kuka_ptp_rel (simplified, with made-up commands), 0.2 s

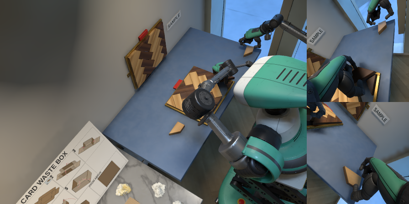R joints 136 121 -103 115 92 -70 -17, 401 -512 836, -1 -1 -100, 98 19 -1, 30, tips 16 16 107, 16 78 108, 6 44 74, -10 40 66, -22 39 59. L joints 139 -5 -108 98 83 -47 68, 426 -228 845, -1 0 -100, -71 71 0, 22, tips 17 -21 107, 17 -73 107, 6 -45 63, -10 -42 56, -22 -42 51. Torso joints 114. Base. Camera 62 665 1990, 43 -41 -81, -81 -57 -14

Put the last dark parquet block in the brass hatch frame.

R: PTP_REL {A1 0.09, A2 1.06, A3 -1.23, A4 -0.04, A5 0.39, A6 1.39, A7 -1.65}
L: PTP_REL {A1 -4.69, A2 3.75, A3 2.09, A4 0.41, A5 -1.69, A6 0.50, A7 -1.99}
L: GRIP(6.9)
SET_torso({t1 -0.8})
